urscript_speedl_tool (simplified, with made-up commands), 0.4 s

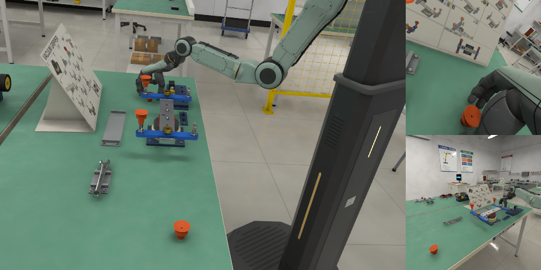R -152 598 1391, -4 100 1, -92 -5 38, 54, tips 19 20 149, 31 92 150, 8 93 150, -14 49 80. Base. Camera 1432, 6 48 87, 99 -11 0

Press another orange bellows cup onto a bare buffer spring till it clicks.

speedl(in_tool([0.000, 0.000, 0.000, 0.00, 0.00, 0.00]), a=5)
rq_move(166)
set_thumb([0.000, 0.021, 0.002])
set_index([0.001, -0.023, 0.002])
set_middle([0.000, -0.016, 0.000])
set_ring([0.000, 0.000, 0.000])
set_base([0.000, 0.000, 0.000])
